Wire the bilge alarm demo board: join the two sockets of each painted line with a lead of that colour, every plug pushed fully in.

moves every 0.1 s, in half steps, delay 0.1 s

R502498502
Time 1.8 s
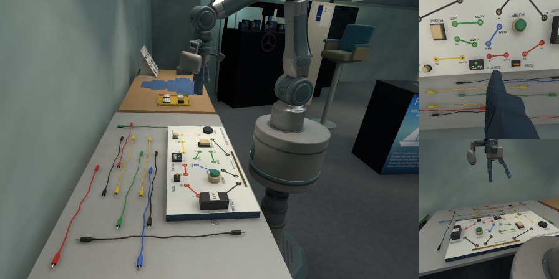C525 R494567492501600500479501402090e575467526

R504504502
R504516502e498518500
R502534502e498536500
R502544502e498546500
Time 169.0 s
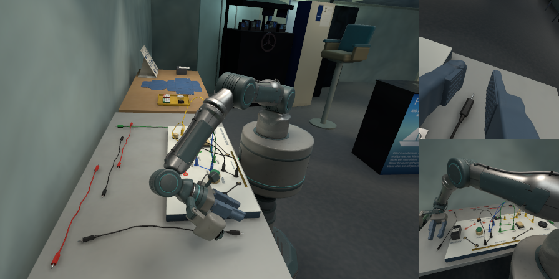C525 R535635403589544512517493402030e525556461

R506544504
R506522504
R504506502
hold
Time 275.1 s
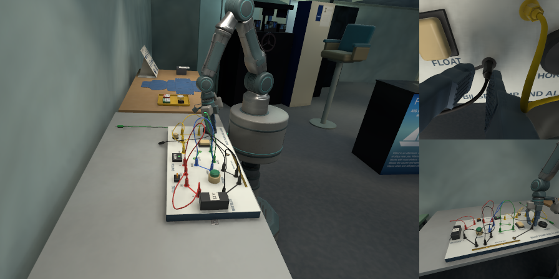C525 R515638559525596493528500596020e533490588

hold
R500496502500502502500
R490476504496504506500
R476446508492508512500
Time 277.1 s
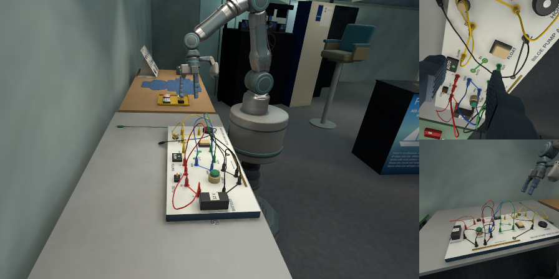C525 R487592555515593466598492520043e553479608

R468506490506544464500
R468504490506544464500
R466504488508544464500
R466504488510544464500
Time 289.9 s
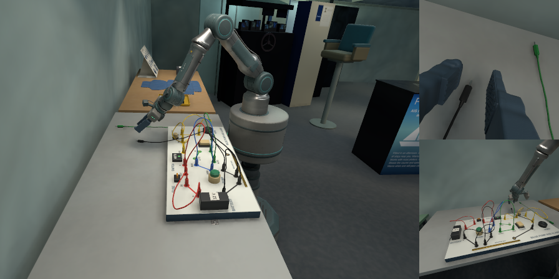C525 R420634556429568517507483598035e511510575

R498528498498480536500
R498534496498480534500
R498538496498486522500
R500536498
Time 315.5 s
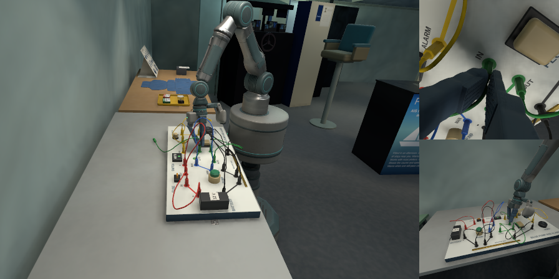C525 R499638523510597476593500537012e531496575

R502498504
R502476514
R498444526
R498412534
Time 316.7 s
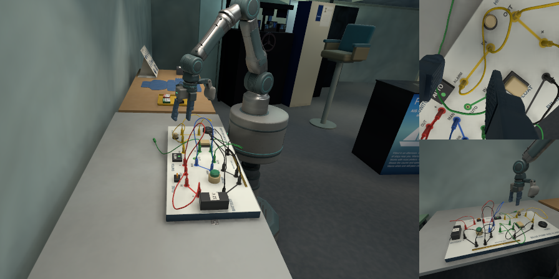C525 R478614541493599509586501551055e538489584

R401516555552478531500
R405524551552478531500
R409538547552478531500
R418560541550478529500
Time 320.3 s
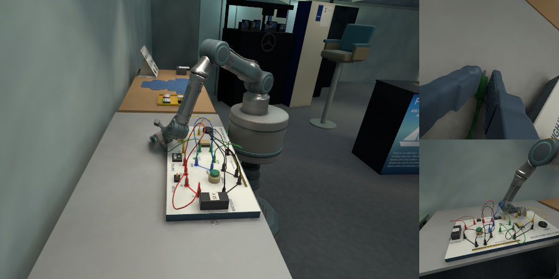C525 R438651561447552567570482569012e508536552

R522410488484498480500
R530398478476496468500
R542398465471494456500
R555406455469492452500
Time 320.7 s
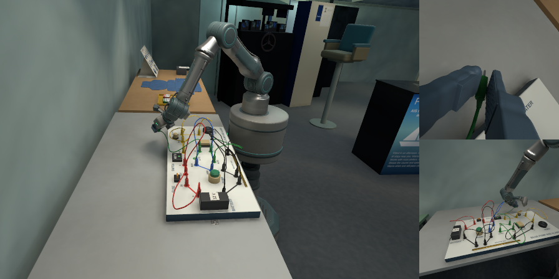C525 R443633557456569558565480574012e515518560

R567422441467492450500
R575440431465492448500
R583458423465492448500
R587464419463492448500
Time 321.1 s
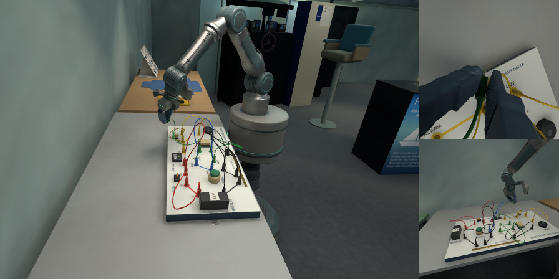C525 R457618544483592536552478582011e524502571

R587454421465492450500
R585436423467492452500
R585426425467492454500
R585434427469492454500
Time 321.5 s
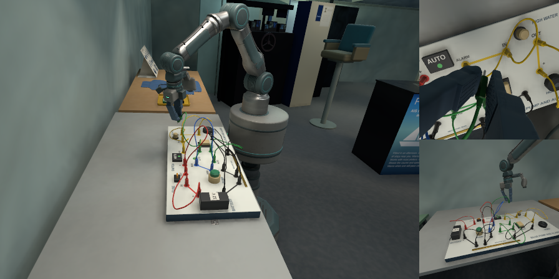C525 R474608527515598512540483590011e527498575

R581486431471492456500
R573546435472494460500
R555590449478496466500
R536608466482496476500
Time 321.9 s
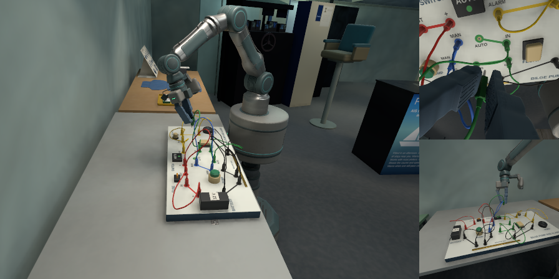C525 R489609512542590494532491594011e525501572

R522614482488498484500
R516608492492500492500
R510588496
R504564500
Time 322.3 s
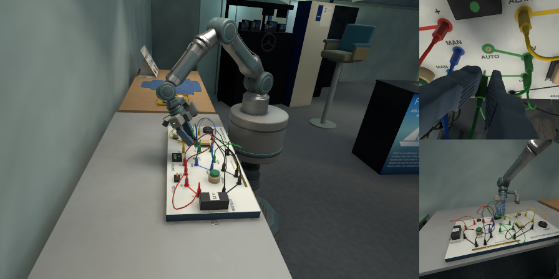C525 R493632509552584488529495595011e515513565

R502536500
R502514502500500500500
R502502502
hold
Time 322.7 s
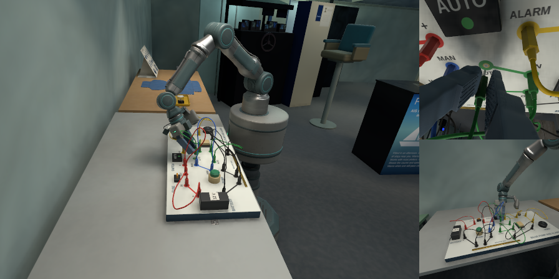C525 R494640509552585488530495595011e512518562

hold
hold
hold
hold
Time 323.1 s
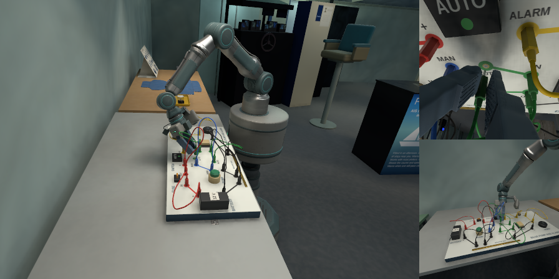C525 R494640509552585488530495595011e512519562

R502500500
R502502500
R502504502
R502502502
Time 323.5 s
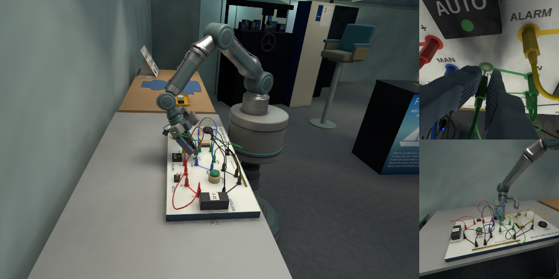C525 R493640508552585488530495595011e512519562

R504502502
R504504502
R502504502
R502502502
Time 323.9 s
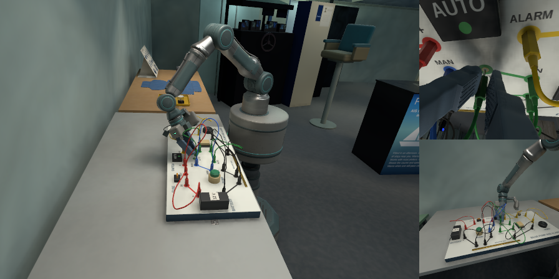C525 R494642509552585488530495595011e512520561

hold
hold
R502498500
hold
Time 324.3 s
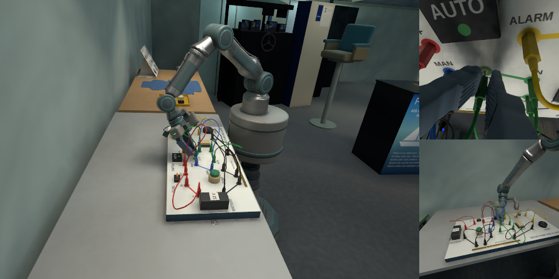C525 R494642509552585488530495595011e511520561

hold
R502504500
R502508502
hold
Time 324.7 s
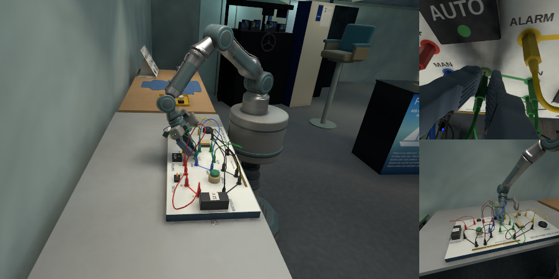C525 R494643509552584488529495595011e511520561

R502500500500500500510
R502498500500500502506
hold
R502498502500500500500
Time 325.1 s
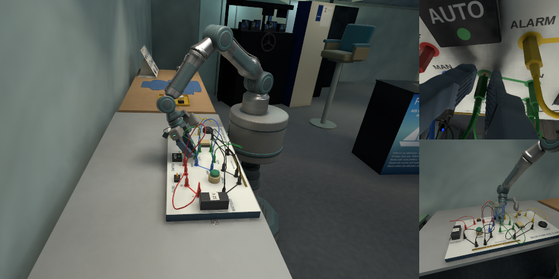C525 R493643508552585488529495595022e511521561

R504494502500500502500
R510480502502500514500
R516462500504500526500
R516456500504500532500
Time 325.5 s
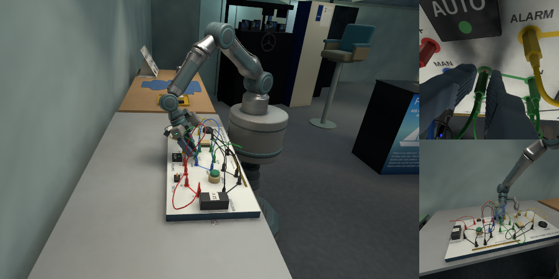C525 R495641508546588489530496595018e513518561

R510464498504500532500
R502480496504500526500
R498494492504498518500
hold
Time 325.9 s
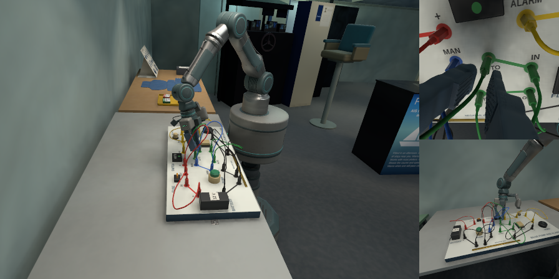C525 R496635508527596492530500595018e524507563

hold
R502498502
R502498502500500500482
hold
hold
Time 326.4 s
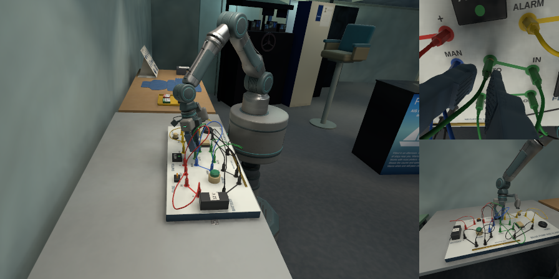C525 R495636507525596493529499596018e525507563

hold
hold
hold
R502500500
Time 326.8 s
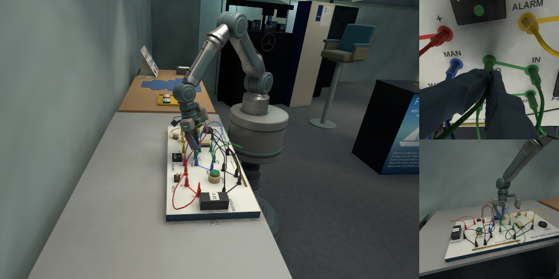C525 R495636507526596493529499596002e525507563

R502508500
R502514500
R502516502
R504518502
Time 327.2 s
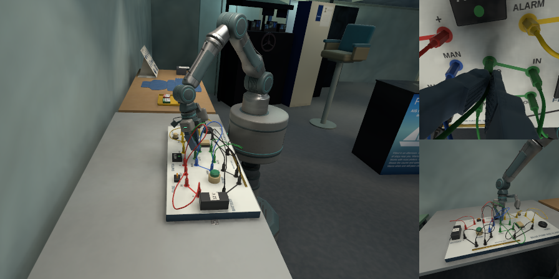C525 R495637507525596493529499596002e525508562

R504518500
R502516500
R502520500
hold
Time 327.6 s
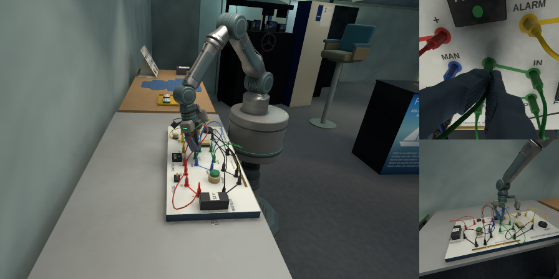C525 R495638507525596493529499596002e524508561

hold
R502512502
R502506502500500500518
R502504502
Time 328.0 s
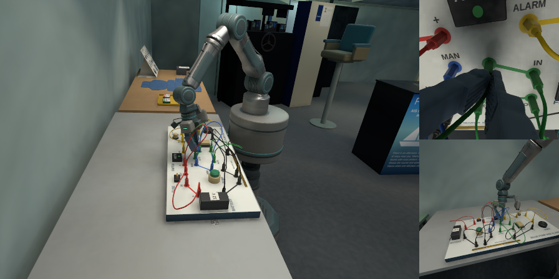C525 R495638507526596493529499596002e524509562

hold
hold
hold
hold
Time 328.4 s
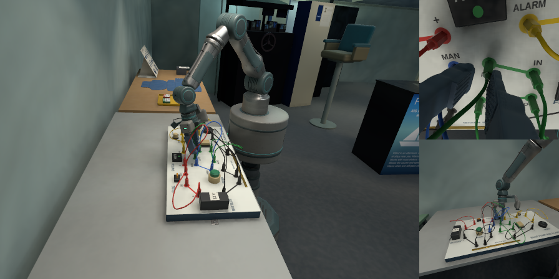C525 R495638507526596493529499596020e524508562

R500500504
R490476506500500504500
R476446510502500508500
R462414514504500514500
R452398517506500520540
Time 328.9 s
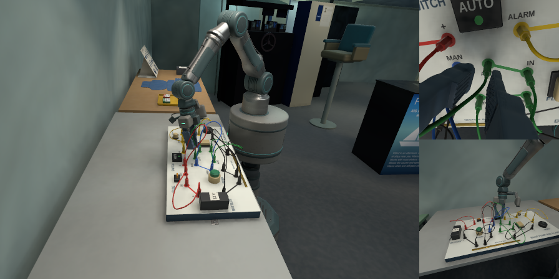C525 R491631508522597494529499596020e526506564

R446390519508500524500
R444390519508500524500
R450388517506500520500
R456386515504500516500
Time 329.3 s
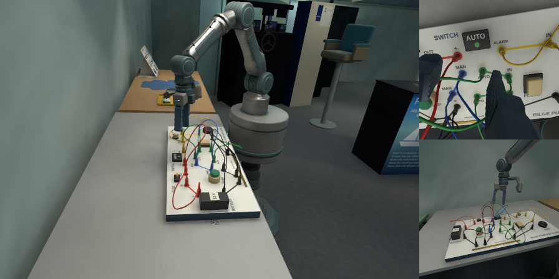C525 R479608512506600499530499596060e532497572

R466382512
R476382510
R484390508
R488402506
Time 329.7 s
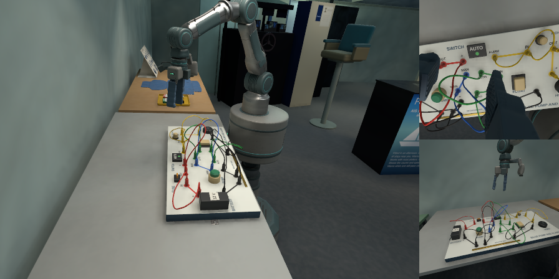C525 R472583514500600500529500596060e537492579

R492426502
R496450502
R500476502
hold
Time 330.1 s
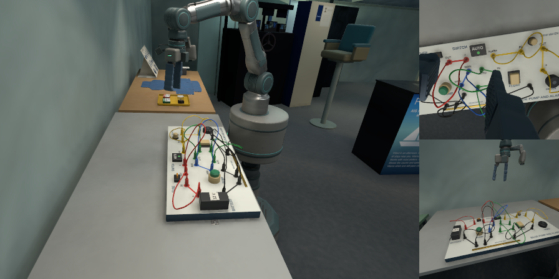C525 R470569514500600500529500596060e537491581

R504498502
hold
hold
hold
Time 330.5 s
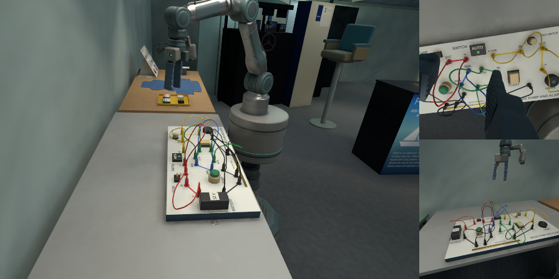C525 R470569515501600500529500596060e538490581

hold
hold
hold
hold
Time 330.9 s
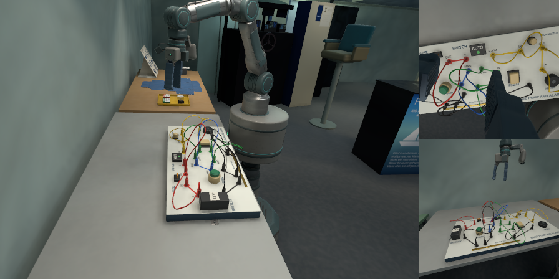C525 R470569515501600500529500596060e538490581

done
